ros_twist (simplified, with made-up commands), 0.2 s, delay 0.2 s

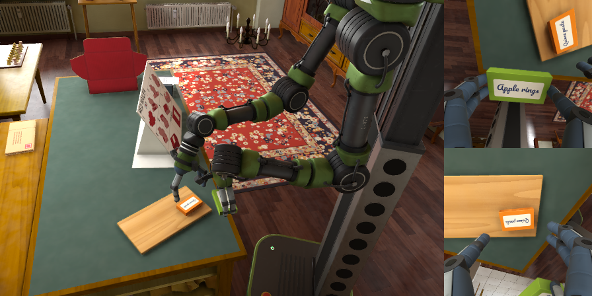R 494 192 93, -10 6 -99, -51 -86 0, 94, tips 0 -56 145, 12 55 146, -12 55 147. L 367 238 130, -11 -6 -99, 47 -88 0, 93, tips 0 56 146, 12 -55 147, -12 -54 147. Base. Camera 252 1016 942, 13 -78 -61, -98 -21 6

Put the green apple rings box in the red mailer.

right_twist: {linear: {x: 0.002, y: -0.003, z: -0.122}, angular: {x: 0.00, y: 0.00, z: 0.00}}
right_gripper: {position: 0.094}
right_thumb: {thumb_x: 0.000, thumb_y: 0.000, thumb_z: 0.000}
right_index: {index_x: 0.000, index_y: 0.000, index_z: 0.000}
right_middle: {middle_x: 0.000, middle_y: 0.000, middle_z: 0.000}
left_twist: {linear: {x: 0.000, y: 0.000, z: 0.000}, angular: {x: 0.00, y: 0.00, z: 0.00}}
left_gripper: {position: 0.078}
left_thumb: {thumb_x: 0.000, thumb_y: 0.000, thumb_z: 0.000}
left_index: {index_x: 0.000, index_y: 0.000, index_z: 0.000}
left_middle: {middle_x: 0.000, middle_y: 0.000, middle_z: 0.000}
cmd_vel: {linear: {x: 0.000, y: 0.000}, angular: {z: 0.00}}
